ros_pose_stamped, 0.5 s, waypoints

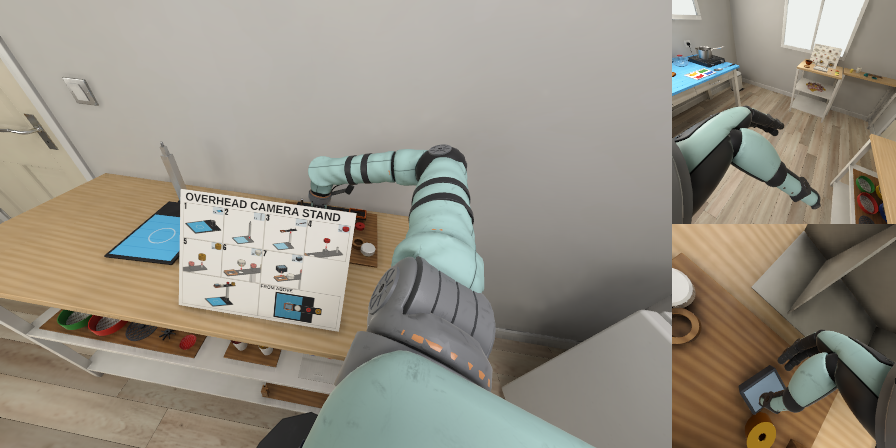R 373 -558 90, 20 -51 -83, -16 82 -55, 43, tips 13 12 105, 18 67 105, 3 67 105. L 433 301 451, 64 -40 -65, -43 -89 13, 81, tips 13 10 103, 18 -89 104, 3 -89 105. Base. Head -60 37. Camera 82 -76 567, 34 -69 -64, -86 -50 8
right_pose: {position: {x: 0.3734, y: -0.5582, z: 0.0905}, orientation: {x: -0.108, y: 0.951, z: -0.278, w: 0.075}}
right_gripper: {position: 0.0429}
right_thumb: {thumb_x: 0.0128, thumb_y: 0.0115, thumb_z: 0.1047}
right_index: {index_x: 0.0177, index_y: 0.0669, index_z: 0.1054}
right_middle: {middle_x: 0.0032, middle_y: 0.0671, middle_z: 0.1052}
left_pose: {position: {x: 0.4331, y: 0.3011, z: 0.4510}, orientation: {x: 0.892, y: -0.177, z: 0.389, w: 0.148}}
left_gripper: {position: 0.0806}
left_thumb: {thumb_x: 0.0127, thumb_y: 0.0103, thumb_z: 0.1033}
left_index: {index_x: 0.0178, index_y: -0.0890, index_z: 0.1043}
left_middle: {middle_x: 0.0034, middle_y: -0.0895, middle_z: 0.1053}
base: {forward: 0.0000, left: 0.0000, turn_left: 0.000}
head: {pan: -1.049, tilt: 0.646}

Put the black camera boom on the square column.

right_pose: {position: {x: 0.4085, y: -0.6082, z: 0.0935}, orientation: {x: 0.140, y: 0.946, z: -0.250, w: 0.150}}
right_thumb: {thumb_x: 0.0126, thumb_y: 0.0116, thumb_z: 0.1047}
right_index: {index_x: 0.0171, index_y: 0.0673, index_z: 0.1054}
right_middle: {middle_x: 0.0028, middle_y: 0.0674, middle_z: 0.1049}
left_pose: {position: {x: 0.4332, y: 0.3010, z: 0.4508}, orientation: {x: 0.892, y: -0.177, z: 0.389, w: 0.148}}
base: {forward: -0.0001, left: 0.0000, turn_left: 0.000}
